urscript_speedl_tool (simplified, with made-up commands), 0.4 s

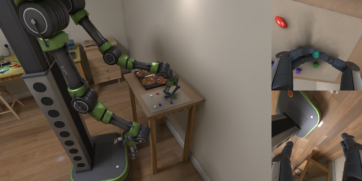R -149 874 606, -30 95 5, 80 28 -53, 126, tips 0 -75 146, 12 74 147, -12 74 147. L 192 715 925, 0 100 1, 91 0 43, 10, tips 0 14 129, 12 -13 131, -12 -13 131. Base. Camera 1505, -5 58 81, 100 9 0

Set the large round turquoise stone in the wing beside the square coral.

right: speedl(in_tool([0.000, 0.000, 0.000, 0.00, 0.00, 0.00]), a=5)
right: rq_move(0)
right: set_thumb([0.000, 0.000, 0.000])
right: set_index([0.000, 0.000, 0.000])
right: set_middle([0.000, 0.000, 0.000])
left: speedl(in_tool([0.111, 0.021, -0.067, 0.09, -0.01, -0.47]), a=5)
left: rq_move(240)
left: set_thumb([0.000, 0.000, 0.000])
left: set_index([0.000, 0.000, 0.000])
left: set_middle([0.000, 0.000, 0.000])
set_base([0.000, 0.000, 0.000])
